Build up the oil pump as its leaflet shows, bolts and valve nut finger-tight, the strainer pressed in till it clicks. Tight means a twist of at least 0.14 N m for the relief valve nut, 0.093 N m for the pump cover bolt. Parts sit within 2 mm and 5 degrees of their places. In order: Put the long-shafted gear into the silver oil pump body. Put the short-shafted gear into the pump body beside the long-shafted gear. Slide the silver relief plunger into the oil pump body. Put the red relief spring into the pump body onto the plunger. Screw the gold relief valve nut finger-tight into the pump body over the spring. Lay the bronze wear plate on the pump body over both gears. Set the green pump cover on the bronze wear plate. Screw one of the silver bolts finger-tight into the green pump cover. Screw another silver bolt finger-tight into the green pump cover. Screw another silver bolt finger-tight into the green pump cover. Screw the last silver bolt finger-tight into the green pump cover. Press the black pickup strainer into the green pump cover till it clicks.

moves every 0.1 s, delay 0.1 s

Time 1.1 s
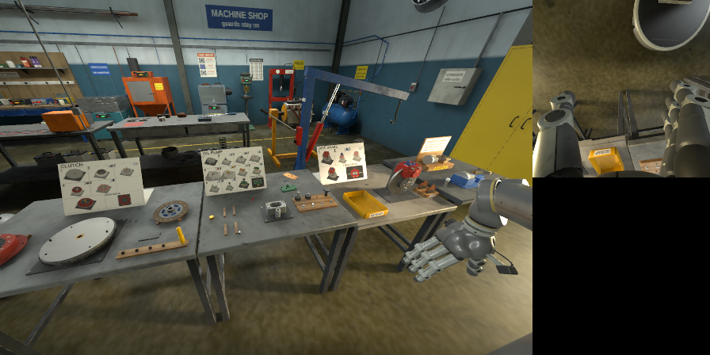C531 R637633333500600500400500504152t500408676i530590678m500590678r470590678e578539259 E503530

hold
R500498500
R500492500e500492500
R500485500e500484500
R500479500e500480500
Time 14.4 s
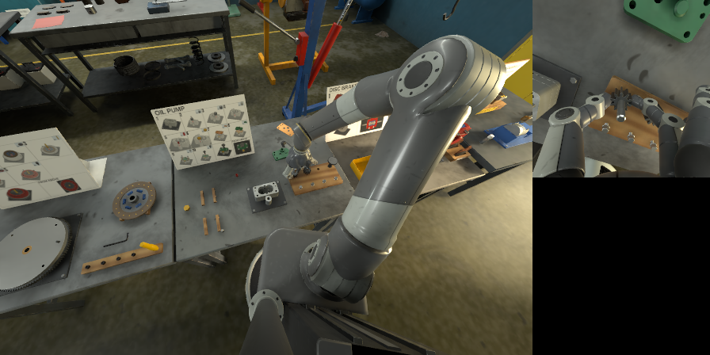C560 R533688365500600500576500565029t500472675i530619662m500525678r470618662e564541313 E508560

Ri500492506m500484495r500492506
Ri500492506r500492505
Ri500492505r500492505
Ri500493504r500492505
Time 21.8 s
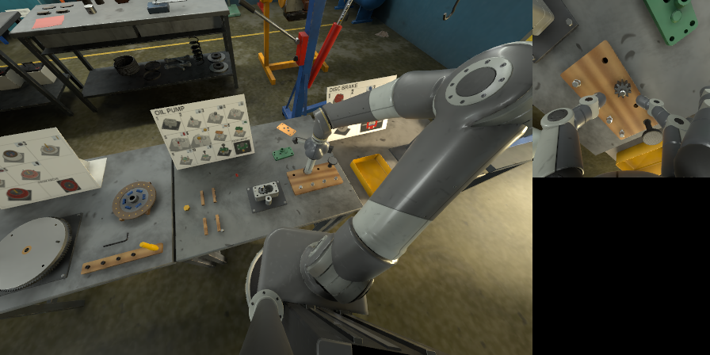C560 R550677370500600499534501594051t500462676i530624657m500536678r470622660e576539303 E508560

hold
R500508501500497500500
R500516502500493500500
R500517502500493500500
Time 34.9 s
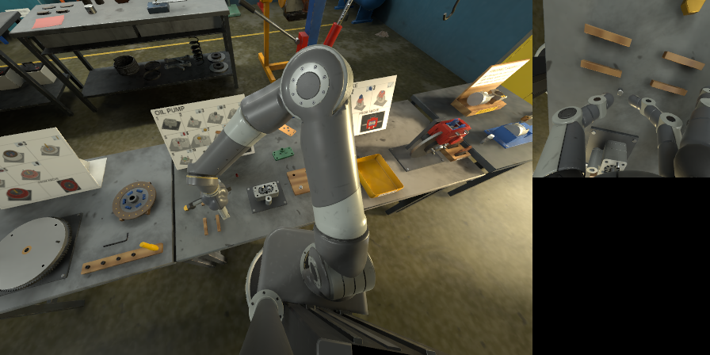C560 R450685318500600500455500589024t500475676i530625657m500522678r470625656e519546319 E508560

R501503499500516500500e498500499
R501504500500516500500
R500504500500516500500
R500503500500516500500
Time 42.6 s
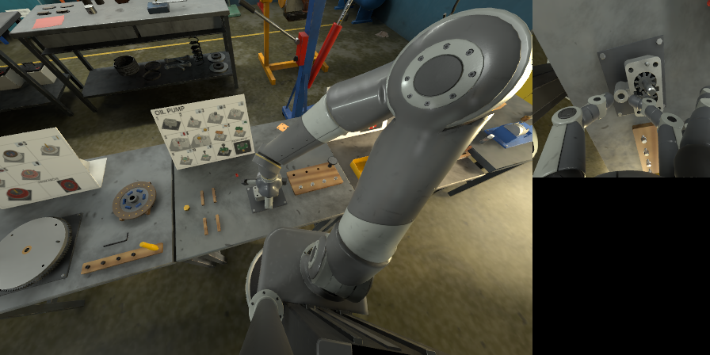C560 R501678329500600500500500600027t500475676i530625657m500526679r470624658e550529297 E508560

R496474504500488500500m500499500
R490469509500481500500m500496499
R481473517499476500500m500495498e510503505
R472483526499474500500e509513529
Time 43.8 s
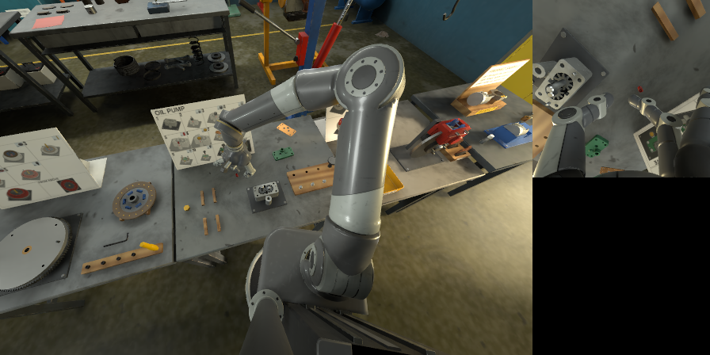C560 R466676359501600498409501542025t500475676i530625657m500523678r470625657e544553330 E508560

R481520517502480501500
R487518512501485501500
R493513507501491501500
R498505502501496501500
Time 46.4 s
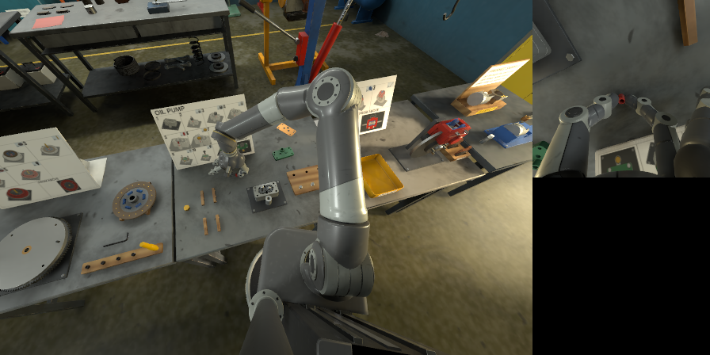C560 R460692366500600500402500519008t500484677i530625657m500516679r470625657e537566340 E508560

Ri500493506
Ri500493506r500493506
Ri500492506r500492506
hold
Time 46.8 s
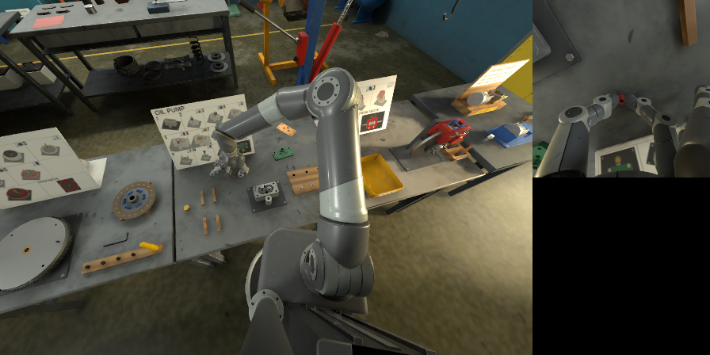C560 R460692365500600500402500519008t500484676i530618663m500515678r470618663e537566340 E508560

R500499500
R500494500i500495503r500495503
R501487500
R503480498i500496503r500496503
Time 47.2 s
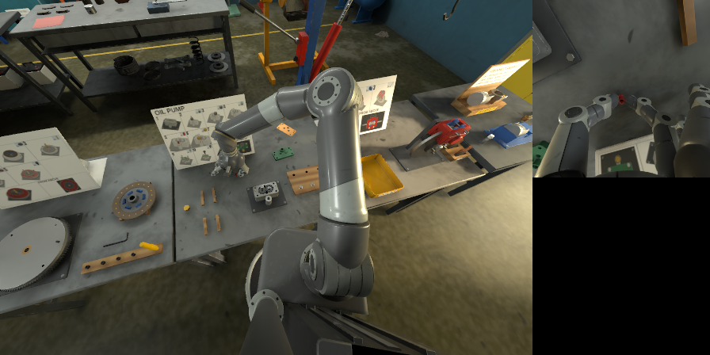C560 R460690365500600500402500519008t500484676i530611667m500515678r470611667e538564339 E508560

R506474495
R512468489
R518465483e520473479
R525468478e525473476
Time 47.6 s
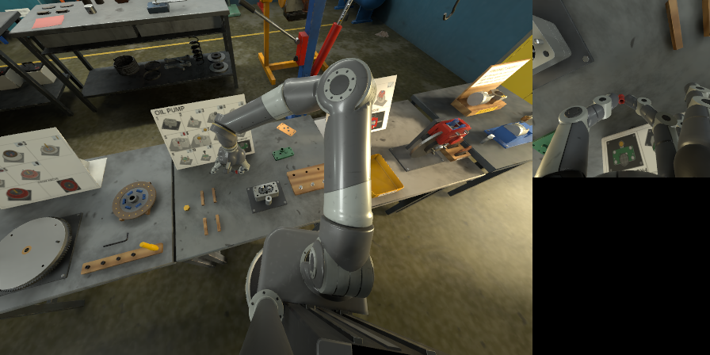C560 R464678362500600500402500518008t500484676i530609669m500515678r470608670e544554331 E508560

R529473475e525473473
R531478472e525474470
R533483469e525476468
R534489468e524479467
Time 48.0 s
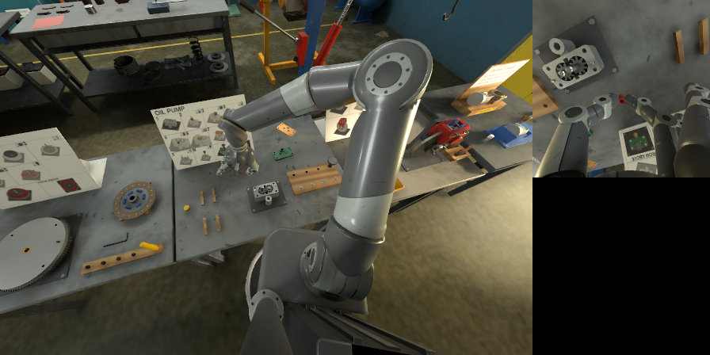C560 R477666350499600501402499518008t500484676i530608670m500515678r470608670e556542317 E508560

R535494469e522481467
R535500468e520484468
R534506469e518488472
R529514474e513493482
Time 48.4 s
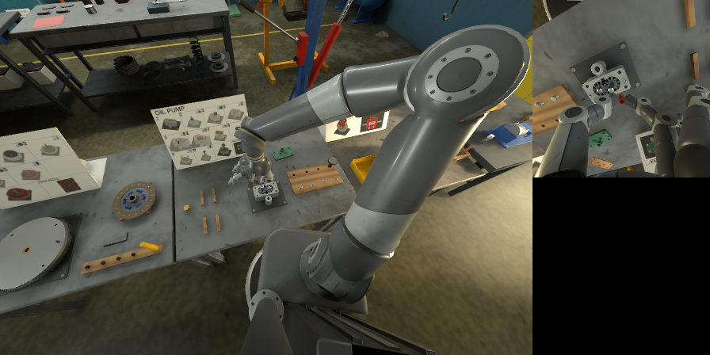C560 R492664336499600501402499518008t500484676i530608670m500515678r470608670e565534303 E508560

R522519480e506498493
R513520488e500502503
R506517494e497504509
R502510498
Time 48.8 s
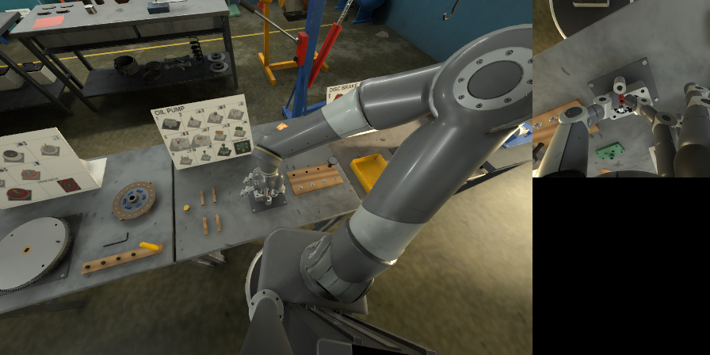C560 R501672329500600500402500518008t500484676i530608670m500515678r470608670e566534302 E508560

hold
hold
hold
R500504500
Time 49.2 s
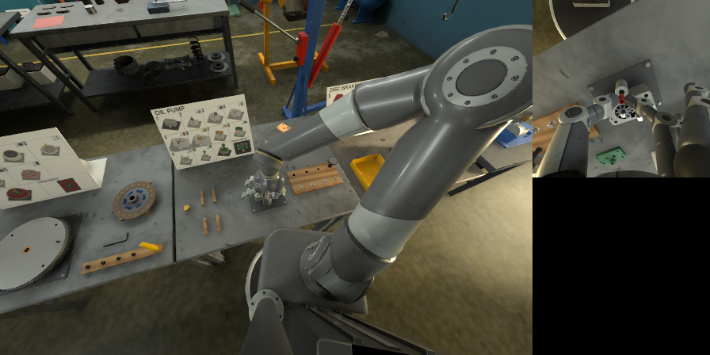C560 R501674329500600500402500519008t500484676i530608670m500515678r470608670e566535303 E508560

R500507500
R500507500
R500505500
R500504500
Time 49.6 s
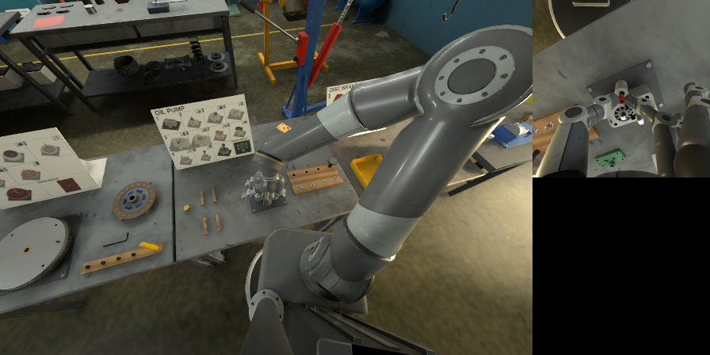C560 R501677328500600500402500518008t500484676i530608670m500515678r470608670e564536305 E508560

R500504500
R500504500
R500503500
hold
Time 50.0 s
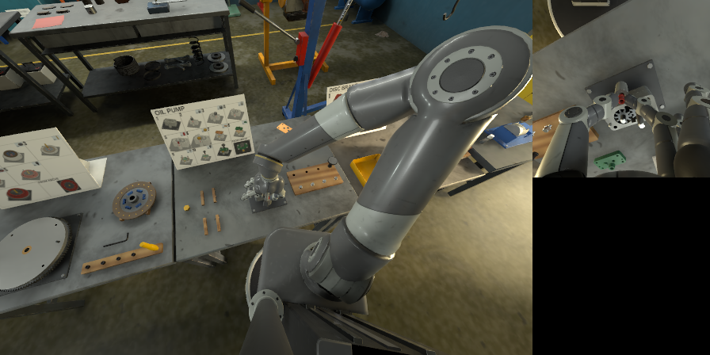C560 R501679329500600500402500518008t500484676i530608670m500515678r470608670e564536307 E508560

hold
R501501499
hold
hold
hold
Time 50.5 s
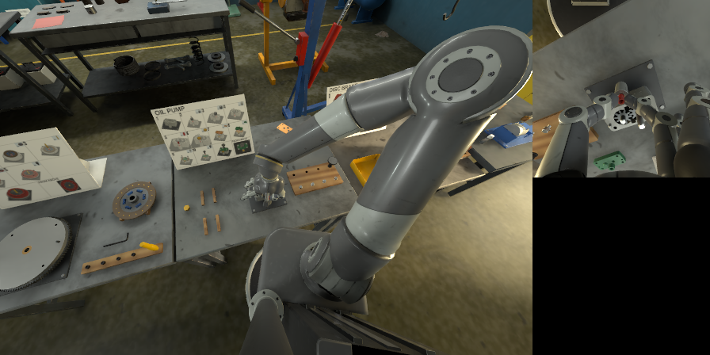C560 R501679328500600500402500518008t500484676i530608670m500515677r470608670e564536307 E508560

Rt500502499m500498499
Rt500501500m500499500
Rt500498500m500502500
Rt500497500m500503500
Rt500496500m500505500
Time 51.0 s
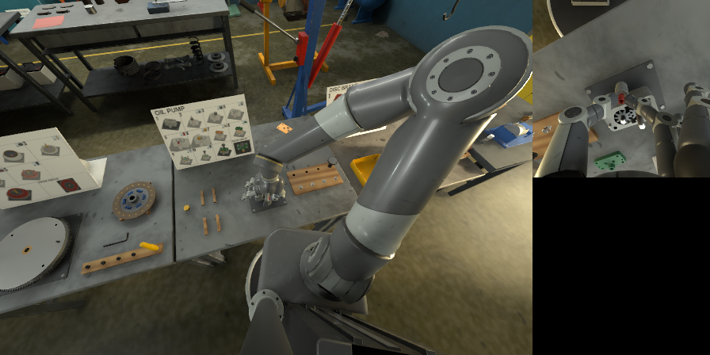C560 R501679328500600500402500518010t500482676i530608670m500515677r470608670e564536307 E508560

Rt500493500i500505497m500508501r500505497
Ri500510493m500509501r500510493
Ri500512491r500511491
Rm500501501r500506495
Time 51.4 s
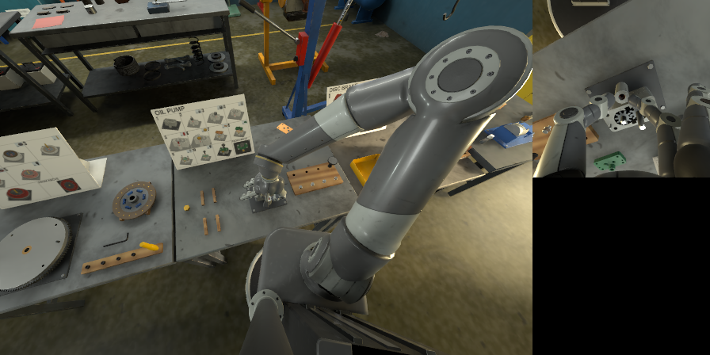C560 R501679328500600500402500518025t500476676i530616664m500524678r470616665e564536307 E508560

Ri500507494r500505496
Ri500505496m500498500r500504496
Rr500505496
Ri500502498r500506494
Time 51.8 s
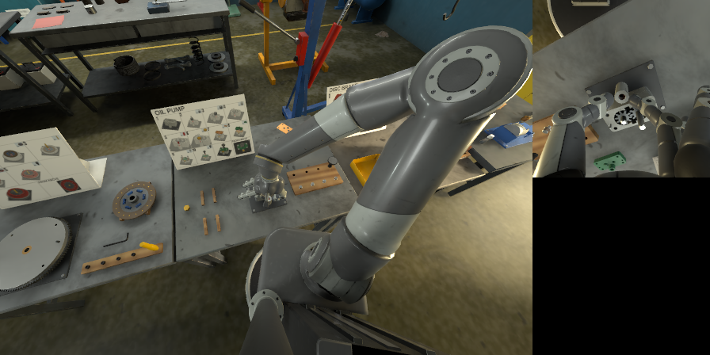C560 R501679328500600500402500518024t500475676i530624658m500523678r470619662e564536307 E508560

Rr500506495
Ri500502498
R497495500500501500500t500493500i500503497m500507500r500505496
R492487499500502500500r500502498
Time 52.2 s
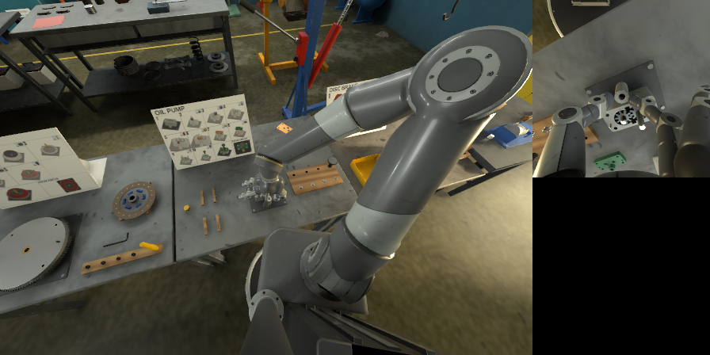C560 R500678328500600500402500519026t500474676i530622659m500523678r470624658e564536306 E508560

R480484498500504500500
R463487497500506500500i500504496r500501499
R452492497500508500500
R449496496500509500500r500503497e467508521
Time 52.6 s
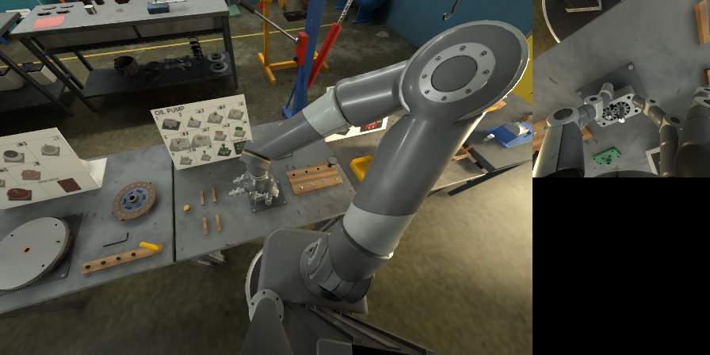C560 R486672327500600500404500528038t500468676i530622659m500529678r470623659e555535308 E508560

R449498496500509500500e466511522
R449500496500509500500e464512520
R448501496500508501500
R448501496500508501500
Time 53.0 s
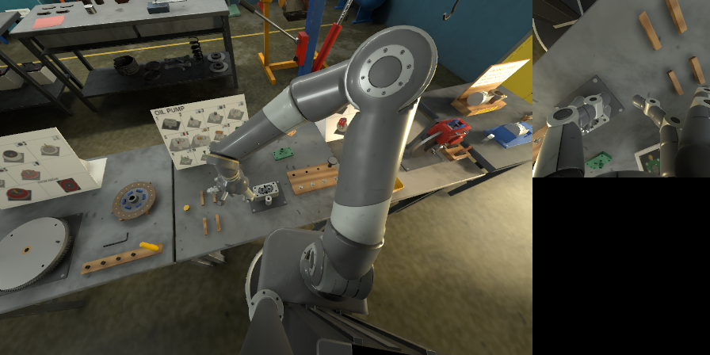C560 R463672325501600500409501541038t500468676i530622659m500529678r470622659e539541317 E508560

R449502496500509501500
R449503496501509501500
R449504496501508501500
R449506496500508501500e461521509
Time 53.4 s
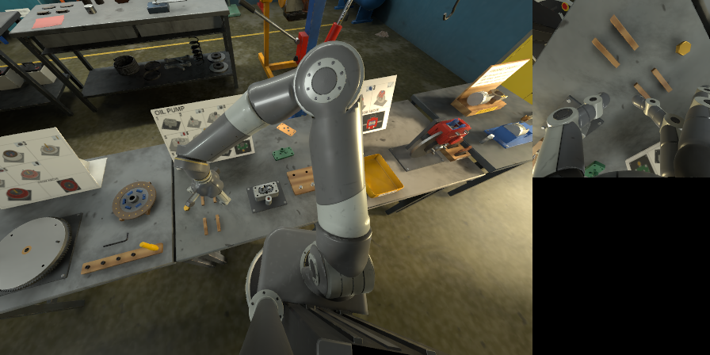C560 R440674324501600500415501553038t500468676i530622659m500529678r470622659e520547322 E508560

R449507496500509501500e461523508
R449509496501508501500e460522503
R453510496501508501500e461522500
R458512496501507501500e465522499
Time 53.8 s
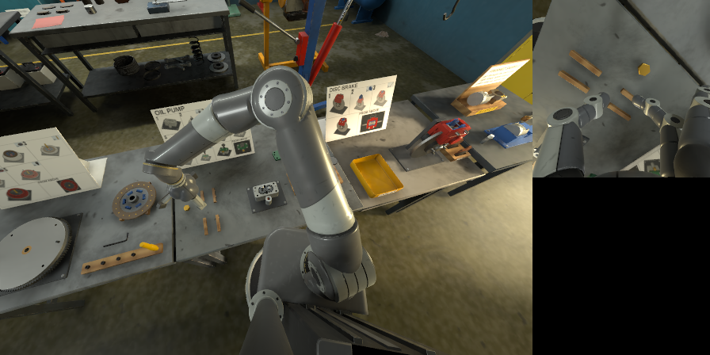C560 R418678322501600499423501564038t500468676i530622659m500529678r470622659e502558324 E508560

R467513498501506501500
R478515499500505501500
R488511499
R497505500
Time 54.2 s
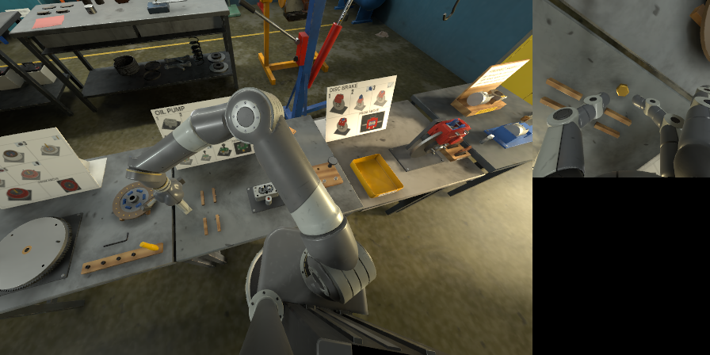C560 R407684321501600499428501570038t500468676i530622659m500529678r470622659e492566323 E508560

R500500500501500501500
hold
hold
R500502500500493500500
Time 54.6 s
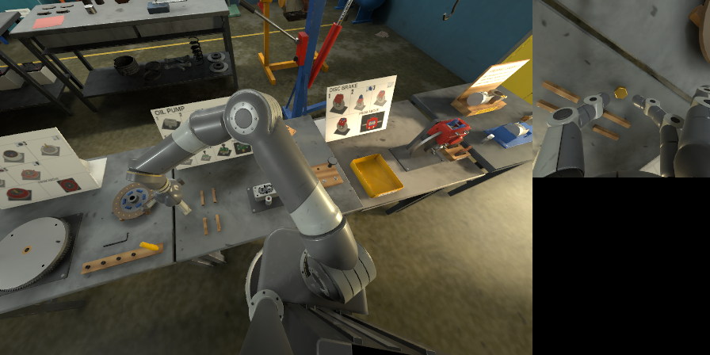C560 R406684321500600500428500570038t500468676i530622659m500529678r470622659e492566323 E508560

R501504501500487500500
R501506501500485500500
R500506500500484500500
R500505500500484500500
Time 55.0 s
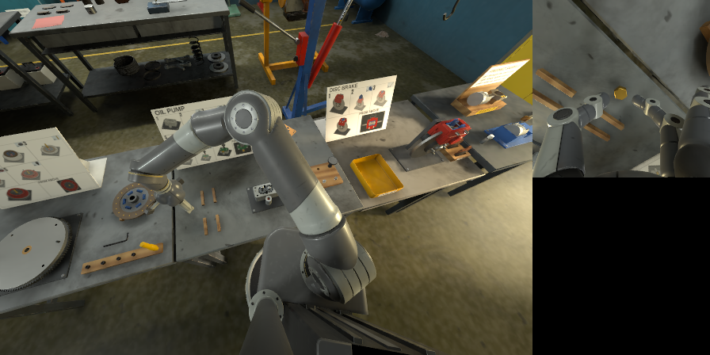C560 R406686321500600500415500552038t500468676i530622659m500529678r470622659e492568324 E508560

R500505500500486500500
R501507501500491500500
R500509500500496500500
R500509500
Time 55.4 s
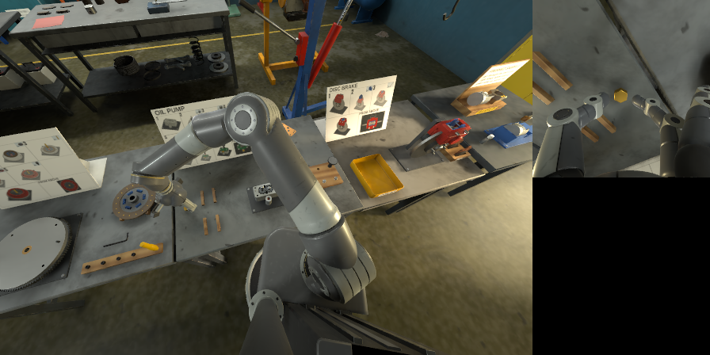C560 R406689321500600500408500539038t500468676i530622659m500529678r470622659e491570325 E508560

R500508500
R500505500
hold
hold
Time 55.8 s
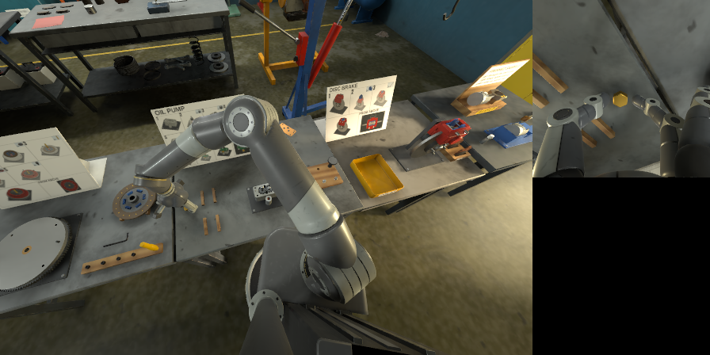C560 R406692321500600500408500539038t500468676i530622659m500529678r470622659e490571326 E508560

hold
Rt500506500i500503498m500495500r500502498
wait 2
Rt500506500m500495500r500503497
Rt500506500m500495500
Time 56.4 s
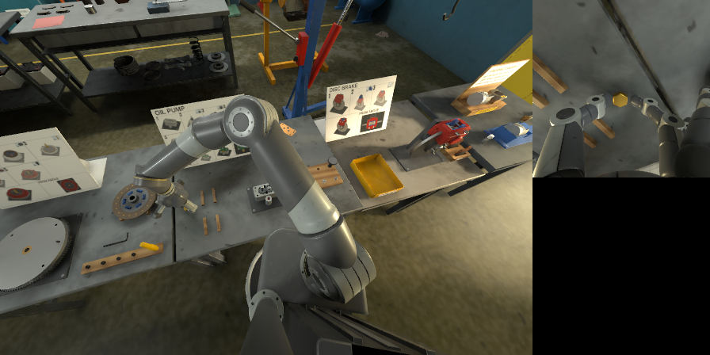C560 R406692321500600500408500539028t500474676i530624657m500525678r470621660e490571326 E508560

Rt500506500m500495500
Rt500506500m500495500
Rt500502499m500497499
Rt500505498i500496504m500492497r500501499
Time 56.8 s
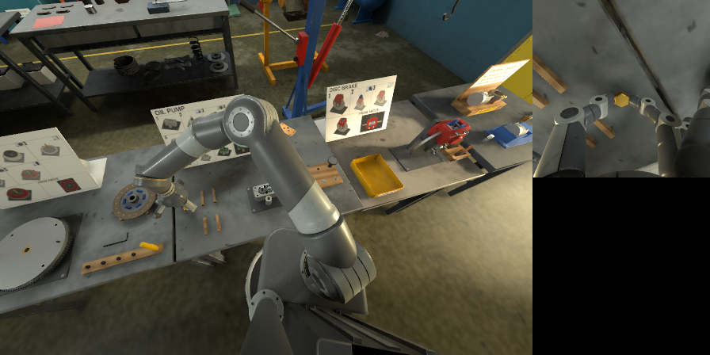C560 R406692321500600500408500539021t500478677i530625657m500522679r470621661e490571326 E508560

Rt500507497i500493506m500488495r500497502
Rt500508497i500493506r500493505
Rt500509497i500492506m500487496r500493505
Ri500492506r500496503
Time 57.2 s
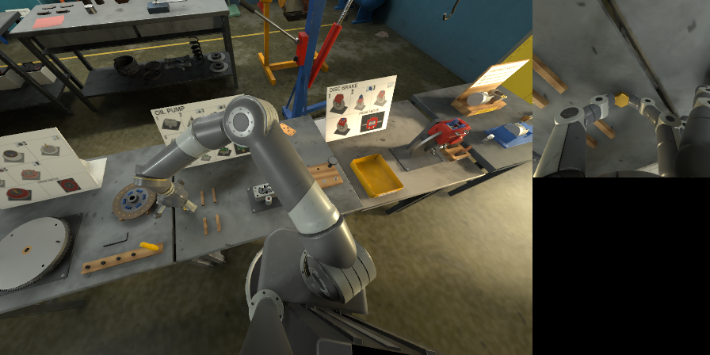C560 R406692321500600500408500539019t500478676i530618662m500521678r470612667e490571326 E508560

Rt500508497i500492506r500499501
Ri500492505
R501496500i500492505r500501499
R501490500500501500500i500492505
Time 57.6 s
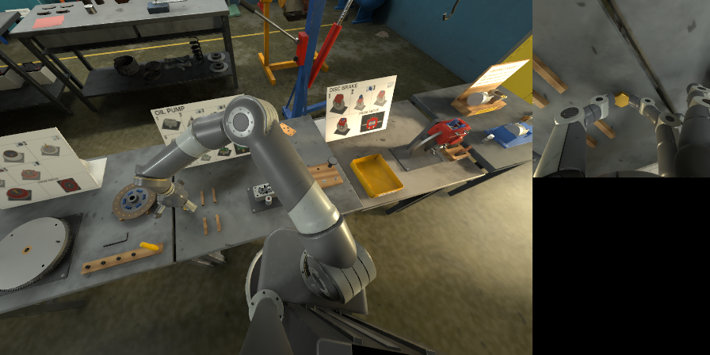C560 R406692321500600500408500539019t500479676i530609669m500521678r470608670e491571326 E508560

R506484500500504500500i500492505e510491501
R513480500500508500500i500493504r500497502
R524477502500511500500i500496502r500495503
R535476503499514500500
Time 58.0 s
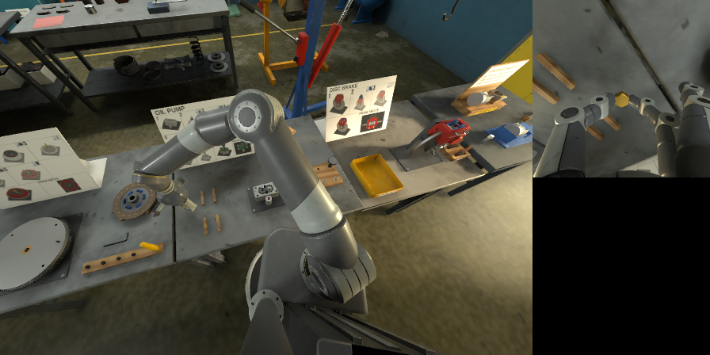C560 R411684321500600500412500547019t500479676i530600674m500521678r470607671e497563325 E508560

R543478504499516500500i500498501r500498501
R547481504500516500500i500498501r500498501
R548484503500516500500
R549486503499516499500e538475490
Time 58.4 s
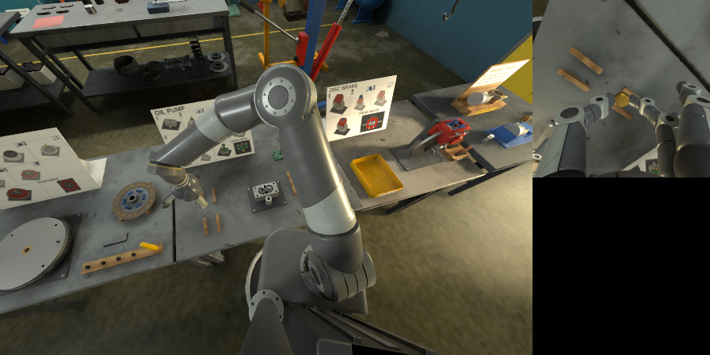C560 R430675323499600501425499566019t500479676i530598675m500521678r470603673e514549321 E508560

R549488504499516499500i500499500m500487495r500498501e537478488
R549490504499517499500e536478483
R549491503499517499500e534478480
R549492504500516499500i500498501r500498501e532479477
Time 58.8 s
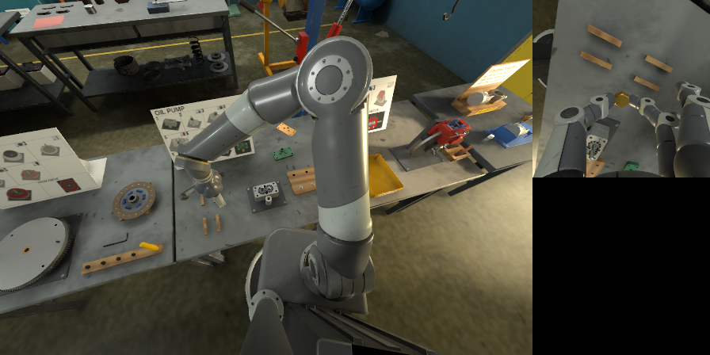C560 R452670325499600500445500583019t500479676i530597676m500521678r470601674e531538314 E508560

R550494504500516499500
R550495504499516499500
R550497504499516500500
R550499504499516500500
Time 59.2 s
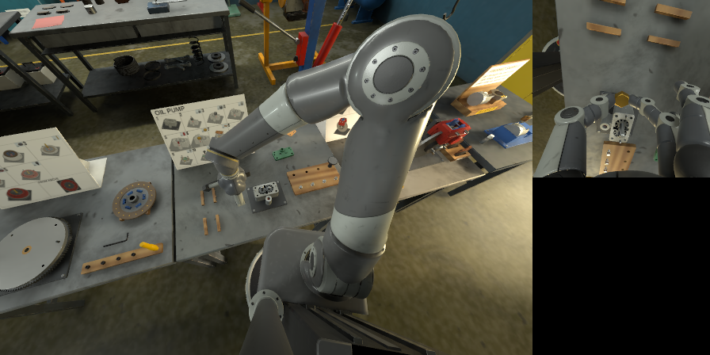C560 R474667326500600500467500594019t500479676i530595676m500521678r470600675e544530300 E508560

R549502503500516499500e517489474
R546505503500516499500
R538510503499514499500
R528514502500510499500
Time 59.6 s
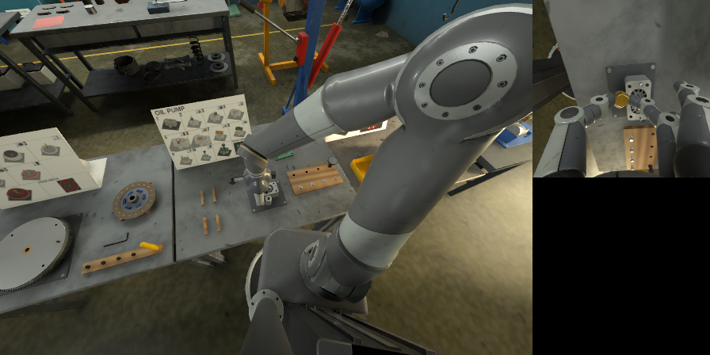C560 R495669328499600500491500600019t500479676i530595677m500521678r470600675e550526291 E508560

R516515501500507499500
R506514500
R501510500500501500500
R500504500
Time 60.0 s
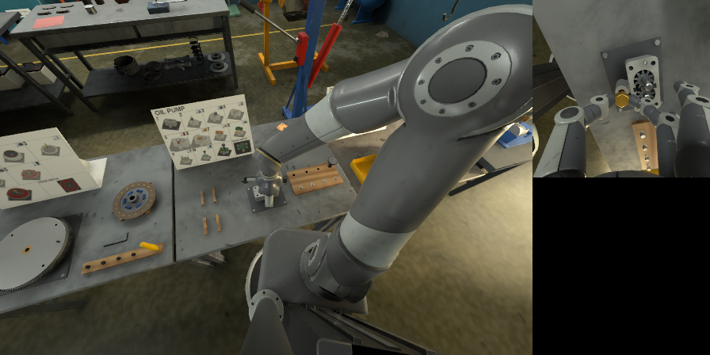C560 R501676328500600499500501600019t500479676i530595677m500521678r470600675e550528295 E508560

R500500500
hold
hold
R500500500
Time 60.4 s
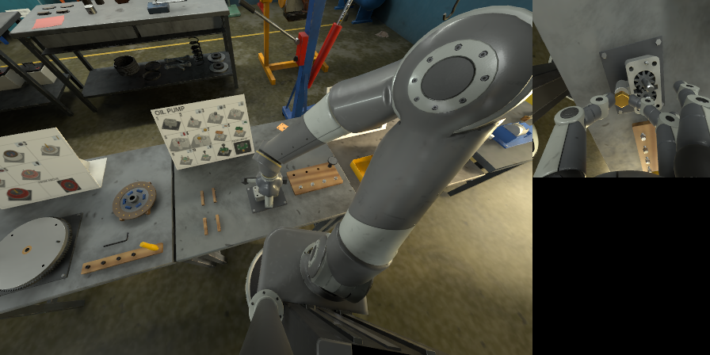C560 R501676328500600500500500600019t500479676i530595677m500521678r470600675e550528295 E508560

hold
R500502500
R500504500
R500505500
R500504500
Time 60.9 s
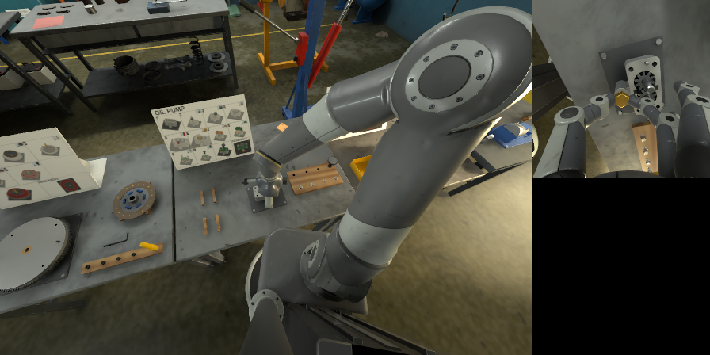C560 R501678328500600499501501600019t500479676i530595677m500521678r470600675e550529297 E508560

R500502500
hold
hold
R500500501500507500500t500512496i500501499m500482493
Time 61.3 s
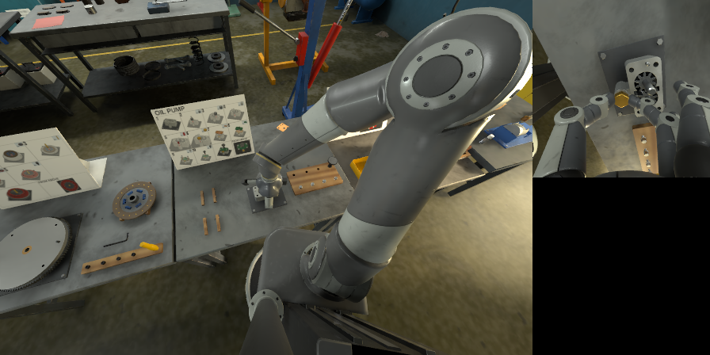C560 R501679328500600500500500600019t500478676i530595677m500520678r470600675e549529298 E508560

R499500501500517500500t500515494m500478491
R499500501500531500500r500499500
R500500501500542500500e490497494
R500500501500547500500i500499500r500499500
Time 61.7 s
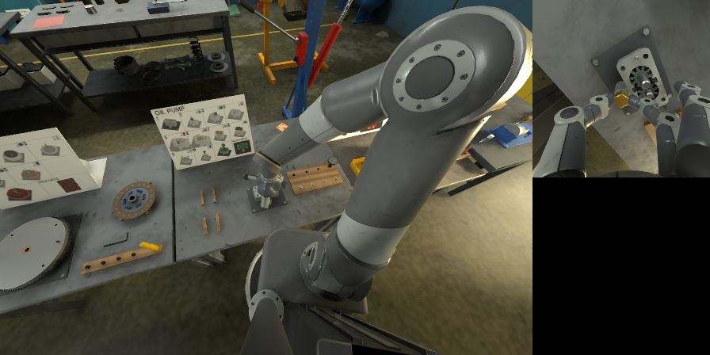C560 R501679329500600500544500590018t500478676i530596676m500520677r470599675e546528296 E508560

R500499501500549500500r500497501
R500499501500549500500
R500500501500548500500
R500500501500548499500r500498501e491498495
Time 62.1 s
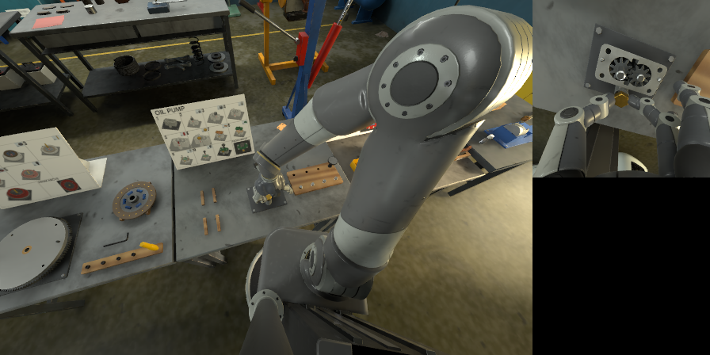C560 R501679328500600499593501536018t500478676i530594676m500520677r470596676e540526293 E508560

R500499501500549499500
R501499501501549500500
R501500501501545500500
R501500501500527500500
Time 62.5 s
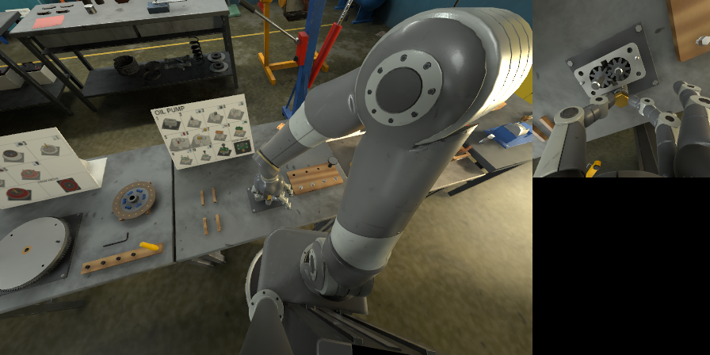C560 R501678328500600500594500465018t500479676i530594676m500520677r470595676e536525290 E508560

R501500503500510500500
R502500503
hold
Rt500510497m500483494
Rt500504499m500494498
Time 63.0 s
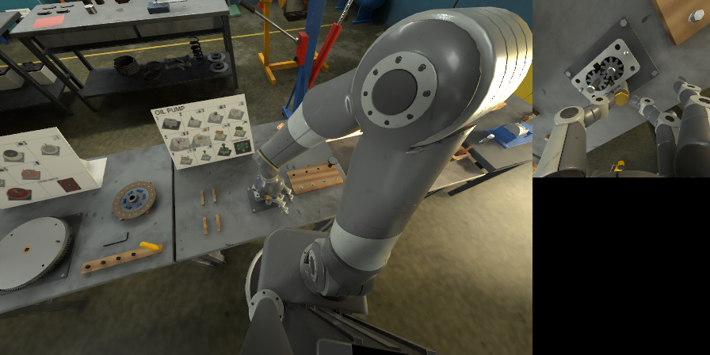C560 R500678328500600499591500458018t500479675i530594676m500520678r470595676e536525290 E508560

R503499503501501500500t500499500m500501500
R502499503t500498500m500502500
R502499503501497500500t500497500m500503500
R501500501501477500500t500497500m500504500
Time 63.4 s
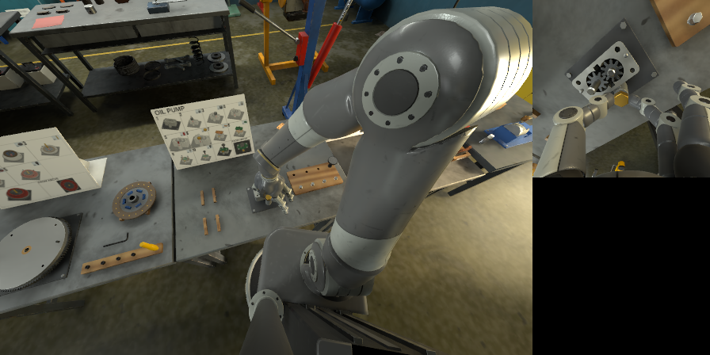C560 R501678329500600500594500465024t500476676i530594676m500523678r470595676e536525289 E508560

R500500500501456500500t500493500i500514493m500505500r500515492e509501506
R500500500500448500500i500520489r500517491
R501500500500447500500t500496500m500503500r500521487
R500500500500447500500i500518488r500516489
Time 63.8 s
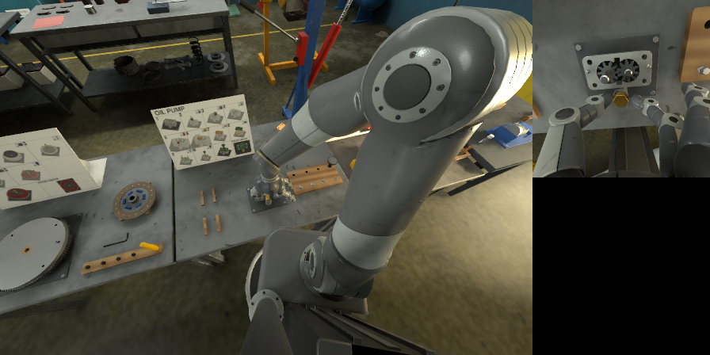C560 R501678329500600500594500533034t500470676i530611667m500527678r470611668e540526292 E508560

R500500500500447500500r500513490e513504508
R500500500500447500500i500509493r500508493
R500500500500450500500i500504497r500504496
R499500500500469500500r500503497
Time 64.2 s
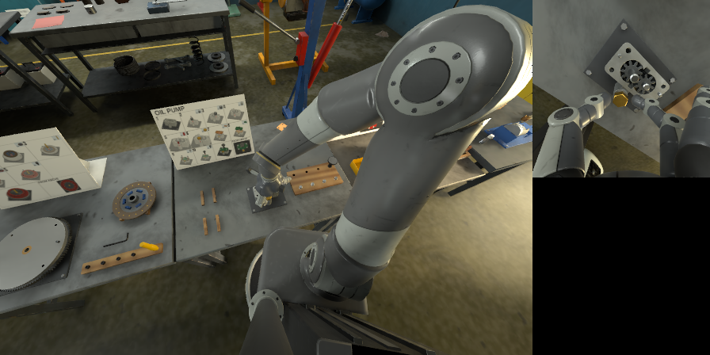C560 R501678329500600500541500591035t500470676i530623659m500528678r470621661e545527295 E508560

Rr500503497
Rr500503497
Ri500501499r500503497
R500500500500497500500t500505500m500496500r500505496
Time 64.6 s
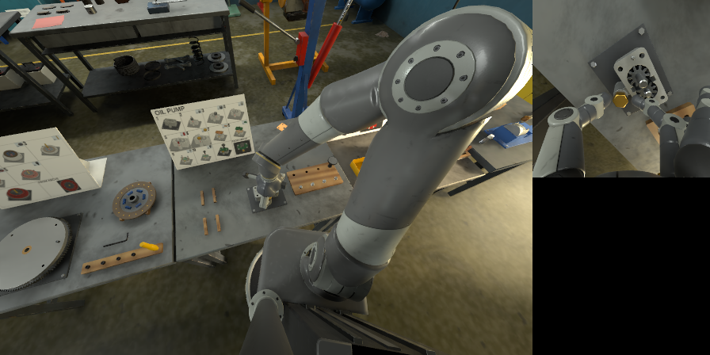C560 R501678329500600500533500594035t500470676i530624657m500528678r470619662e546528296 E508560

R500500500500477500500m500495500e509503506
R500500500500460500500t500505500m500495500
R501500500500471500500t500505500m500495500
Rt500501500m500495500
